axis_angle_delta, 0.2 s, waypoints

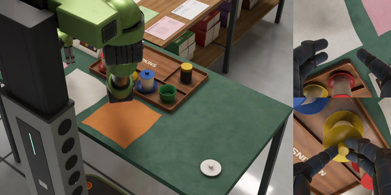R 480 110 894, 0 -1 -100, -82 57 -1, 9, tips 0 -14 145, 12 13 146, -12 12 146. L 322 326 903, 0 0 -100, 58 81 0, 44, tips 0 31 146, 12 -30 147, -12 -30 147. Base. Camera -771 -979 2168, 58 45 -67, 61 -79 -1

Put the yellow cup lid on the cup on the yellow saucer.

right position: 0.0 0.0 -0.6; gripper: 0.0; thumb: 0.0 0.4 -0.1; index: 0.0 -0.5 -0.2; middle: 0.0 -0.3 -0.1
left position: 0.0 0.0 0.0; rotation: -0.54 -0.40 0.73 0.1; gripper: 4.4; thumb: 0.0 -0.1 0.0; index: 0.0 0.0 0.0; middle: 0.0 0.1 0.0
base: 0.0 -0.1 0.0
